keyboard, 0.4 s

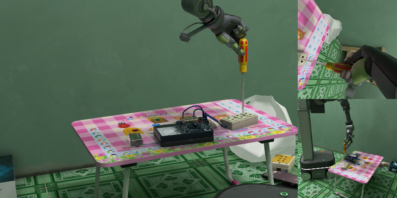R 257 246 1431, 65 74 -15, 23 0 97, 19, tips 17 35 112, 27 69 114, 7 70 114, -12 47 55, -26 42 54. Camera 766, -1 26 97, 100 5 0

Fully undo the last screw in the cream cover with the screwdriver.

> f1 w2 e30 x15
